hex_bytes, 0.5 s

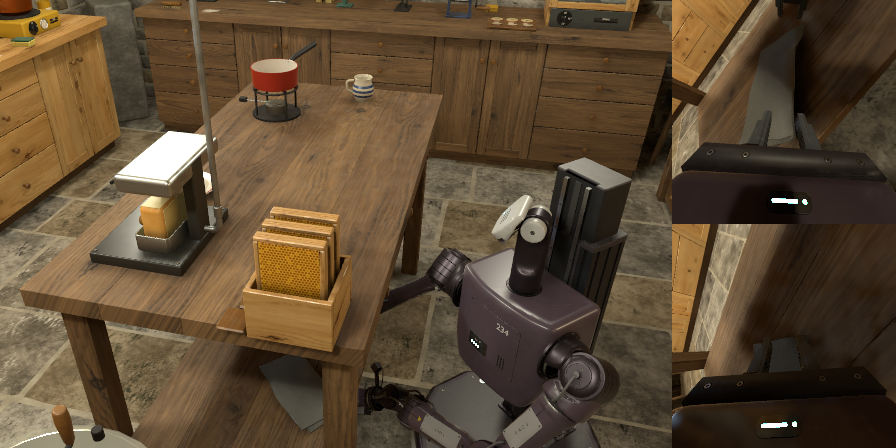R -121 1399 1506, -73 66 20, 67 62 41, 34. L 8 1410 1278, -74 51 45, 67 62 40, 35. Camera 1681, 0 53 85, 100 0 0

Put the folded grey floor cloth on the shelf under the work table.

8788227117F57FA7FCA4694B8187177F57F97FEA51
